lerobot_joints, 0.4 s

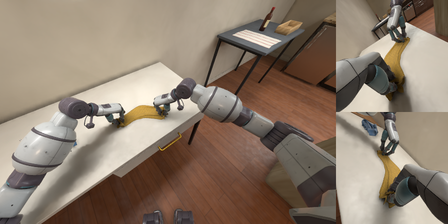R joints 68 36 -59 107 66 -60 -15, 636 16 159, 1 6 -100, 33 94 6, 3, tips 21 41 154, 30 63 155, 6 65 155. L joints 28 44 -8 118 61 -71 -20, 590 268 160, 4 -4 -100, -69 72 -6, 4, tips 21 -39 154, 30 -63 155, 6 -64 156. Torso joints 478. Base. Camera 190 -4 748, 61 -3 -80, -5 -100 0
{"right_j1.pos": 67.7, "right_j2.pos": 36.1, "right_j3.pos": -59.5, "right_j4.pos": 106.5, "right_j5.pos": 66.1, "right_j6.pos": -59.9, "right_j7.pos": -14.9, "right_grip.pos": 3, "right_thumb_x.pos": 21.2, "right_thumb_y.pos": 40.6, "right_thumb_z.pos": 154.2, "right_index_x.pos": 29.7, "right_index_y.pos": 63.2, "right_index_z.pos": 155.1, "right_middle_x.pos": 5.7, "right_middle_y.pos": 64.7, "right_middle_z.pos": 154.8, "left_j1.pos": 27.7, "left_j2.pos": 43.8, "left_j3.pos": -8.1, "left_j4.pos": 118.2, "left_j5.pos": 60.8, "left_j6.pos": -70.7, "left_j7.pos": -20.1, "left_grip.pos": 4, "left_thumb_x.pos": 20.8, "left_thumb_y.pos": -38.9, "left_thumb_z.pos": 154.4, "left_index_x.pos": 30.3, "left_index_y.pos": -63.3, "left_index_z.pos": 155.2, "left_middle_x.pos": 6.1, "left_middle_y.pos": -64.3, "left_middle_z.pos": 155.6, "t1.pos": 477.8, "forward.pos": 0.0, "left.pos": 0.0, "turn_left.pos": 0.0}

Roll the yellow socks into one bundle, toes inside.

{"right_j1.pos": 70.0, "right_j2.pos": 34.9, "right_j3.pos": -58.9, "right_j4.pos": 107.8, "right_j5.pos": 66.3, "right_j6.pos": -62.6, "right_j7.pos": -12.3, "right_grip.pos": 0, "right_thumb_x.pos": 26.4, "right_thumb_y.pos": 84.1, "right_thumb_z.pos": 136.1, "right_index_x.pos": 28.0, "right_index_y.pos": 35.8, "right_index_z.pos": 142.0, "right_middle_x.pos": 6.8, "right_middle_y.pos": 51.8, "right_middle_z.pos": 147.7, "left_j1.pos": 28.1, "left_j2.pos": 43.5, "left_j3.pos": -7.5, "left_j4.pos": 118.6, "left_j5.pos": 60.9, "left_j6.pos": -71.7, "left_j7.pos": -19.8, "left_grip.pos": 0, "left_thumb_x.pos": 26.0, "left_thumb_y.pos": -82.1, "left_thumb_z.pos": 136.1, "left_index_x.pos": 28.1, "left_index_y.pos": -35.7, "left_index_z.pos": 142.0, "left_middle_x.pos": 7.1, "left_middle_y.pos": -51.7, "left_middle_z.pos": 147.6, "t1.pos": 477.1, "forward.pos": 0.0, "left.pos": 0.0, "turn_left.pos": 0.0}
